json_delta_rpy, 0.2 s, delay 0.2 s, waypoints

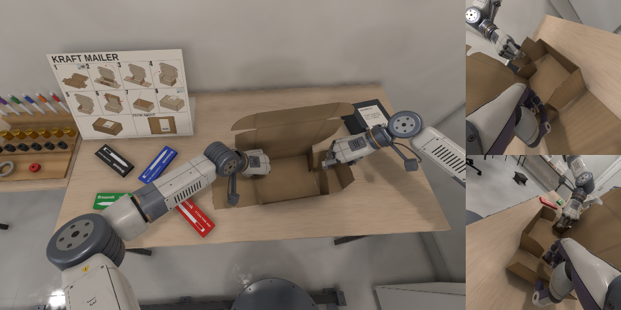R 541 -170 62, 0 5 -100, -10 99 5, 31, tips 15 14 109, 16 75 108, 6 44 74, -10 41 66, -22 39 59. L 550 88 33, 25 2 -97, -7 100 0, 0, tips 18 -36 106, 20 -49 107, 6 -45 63, -10 -43 56, -22 -42 51. Base. Camera 252 166 728, 47 -1 -88, -5 -100 -2

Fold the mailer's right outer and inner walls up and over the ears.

{"right": {"position": {"x": 2.3, "y": -5.7, "z": -2.3}, "rotation": {"roll": -4.4, "pitch": -0.4, "yaw": 0.0}, "grip": 0.28, "thumb": {"thumb_x": 1.5, "thumb_y": 0.0, "thumb_z": -0.1}, "index": {"index_x": 1.4, "index_y": -8.4, "index_z": 0.0}, "middle": {"middle_x": 0.0, "middle_y": 0.0, "middle_z": -0.8}, "ring": {"ring_x": 0.8, "ring_y": 0.2, "ring_z": -1.6}, "little": {"little_x": 0.3, "little_y": 0.0, "little_z": 0.0}}, "left": {"position": {"x": 0.5, "y": 1.4, "z": -7.7}, "rotation": {"roll": 0.2, "pitch": 1.1, "yaw": 0.1}, "thumb": {"thumb_x": 2.0, "thumb_y": -20.0, "thumb_z": -13.8}, "index": {"index_x": 4.2, "index_y": 18.0, "index_z": -13.2}, "middle": {"middle_x": 0.0, "middle_y": 0.7, "middle_z": 0.9}, "ring": {"ring_x": -0.3, "ring_y": 0.6, "ring_z": 0.1}, "little": {"little_x": 0.8, "little_y": 1.0, "little_z": 0.8}}, "base": {"forward": -0.1, "left": 0.0, "turn_left": 0.0}}
